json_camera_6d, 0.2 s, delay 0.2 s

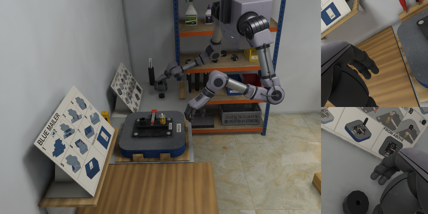R 6 -142 2265, 7 85 52, -95 -10 30, 66, tips 15 6 124, 24 87 125, 5 88 125, -11 40 66, -27 37 59. L 183 48 1463, 7 85 53, 98 -17 14, 60, tips 15 -9 125, 24 -85 126, 5 -85 125, -14 -85 122, -36 -85 110. Base. Camera 1143, -7 -85 -52
{"right": {"position": [0.006, -0.142, 2.265], "rotation": [-0.306, 0.518, -0.799, -0.949, -0.103, 0.297], "gripper": 0.066, "thumb": [0.015, 0.006, 0.124], "index": [0.024, 0.087, 0.125], "middle": [0.005, 0.088, 0.125], "ring": [-0.011, 0.040, 0.066], "little": [-0.027, 0.037, 0.059]}, "left": {"position": [0.183, 0.048, 1.463], "rotation": [-0.206, -0.504, 0.838, 0.976, -0.170, 0.138], "gripper": 0.060, "thumb": [0.015, -0.009, 0.125], "index": [0.024, -0.085, 0.126], "middle": [0.005, -0.085, 0.125], "ring": [-0.014, -0.085, 0.122], "little": [-0.036, -0.085, 0.110]}, "base": [0.000, 0.000, 0.000]}

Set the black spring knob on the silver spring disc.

{"right": {"position": [0.007, -0.109, 2.279], "rotation": [-0.306, 0.518, -0.799, -0.949, -0.102, 0.298], "gripper": 0.058, "thumb": [0.015, 0.010, 0.124], "index": [0.024, 0.084, 0.125], "middle": [0.005, 0.084, 0.125], "ring": [-0.011, 0.040, 0.066], "little": [-0.027, 0.038, 0.060]}, "left": {"position": [0.183, 0.048, 1.463], "rotation": [-0.206, -0.504, 0.838, 0.976, -0.170, 0.138], "gripper": 0.060, "thumb": [0.015, -0.010, 0.124], "index": [0.024, -0.084, 0.126], "middle": [0.005, -0.085, 0.125], "ring": [-0.014, -0.084, 0.122], "little": [-0.036, -0.085, 0.110]}, "base": [0.000, 0.000, 0.000]}
